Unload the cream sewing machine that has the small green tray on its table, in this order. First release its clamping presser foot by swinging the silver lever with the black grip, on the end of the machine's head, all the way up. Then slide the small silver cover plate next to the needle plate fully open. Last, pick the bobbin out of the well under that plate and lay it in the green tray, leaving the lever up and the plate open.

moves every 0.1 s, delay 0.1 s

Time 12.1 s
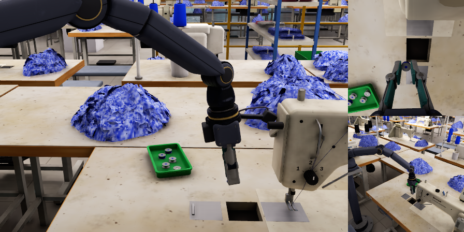C520 R529597429518598501503500400020e463505393

R468499541500494501500
R468499541500494501500
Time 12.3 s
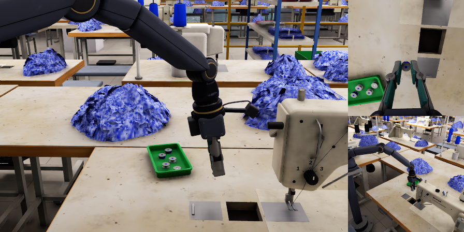C520 R522597437518598501508500400020e460503398

R468499540500494500500
R468499540501494500500
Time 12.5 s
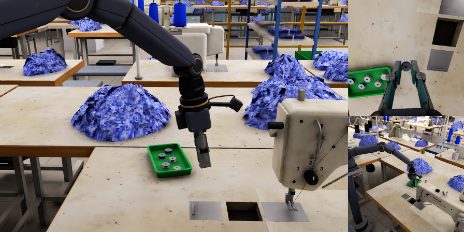C520 R514597446517599502512500401020e456503403

R469499540501494500500
R470502538500495500500
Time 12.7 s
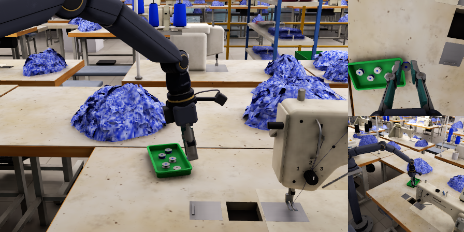C520 R507596455517598503517500401020e452504407

R473506534500497500500
R478508527
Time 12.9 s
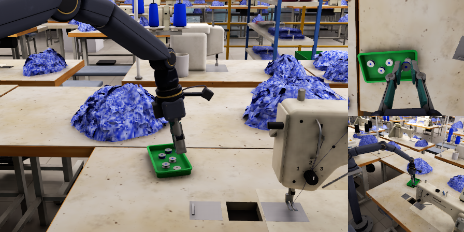C520 R500596464517598503521500402020e448506412

R484507520
R492505511
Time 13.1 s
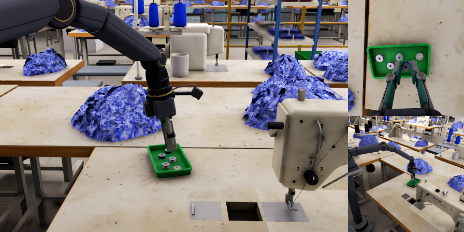C520 R495598470517598503521500402020e445509415

R498502503
hold
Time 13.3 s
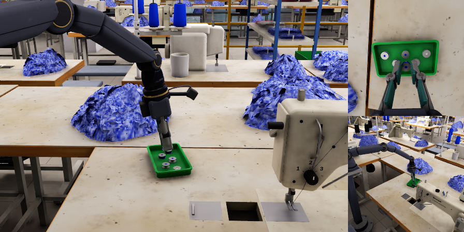C520 R493599473517598504521500402020e444511416

hold
R492504498
